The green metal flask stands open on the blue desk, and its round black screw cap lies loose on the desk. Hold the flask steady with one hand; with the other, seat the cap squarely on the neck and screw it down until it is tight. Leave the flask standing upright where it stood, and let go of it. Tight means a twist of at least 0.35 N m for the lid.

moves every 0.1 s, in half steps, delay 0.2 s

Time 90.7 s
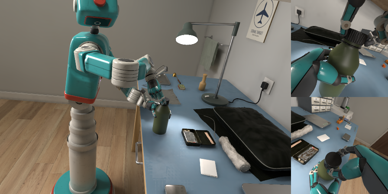C525 R525581430552585502503500400034t511509582i516553583m506553582r494528537l486527534e487547401 L527598429530524408405506471051t511499582i514439583m503439583r492438580l483438571e477593503

Rt499495500m499503500r500498503
Rr500499504l500499503
R499498502500486500500
R498498499500466500500r500500503l500499502
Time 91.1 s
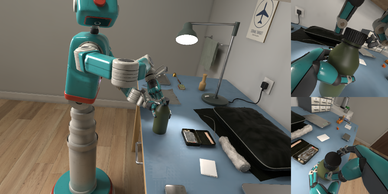C525 R525581430552585502503500400048t510502582i516559583m505559582r494526540l486527536e487547401 L527598429530524408405506471051t511499582i514439583m503439583r492438580l483438571e477593503

R499498497503444499500l500499502
R500498496505424498500
R502500496505412498500
R502500496504408500500
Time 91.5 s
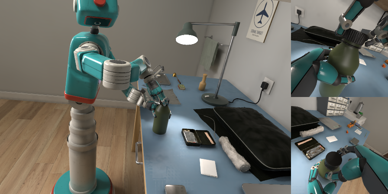C525 R525581430549585519534501406048t510502582i516559583m505559582r494526543l486526539e481548396 L527598429530524408405506471051t511499582i514439583m503439583r492438580l483438571e477593503

R503500499504406500500
R504498500505408498500
R504496500503410497500
R506496500503412497500
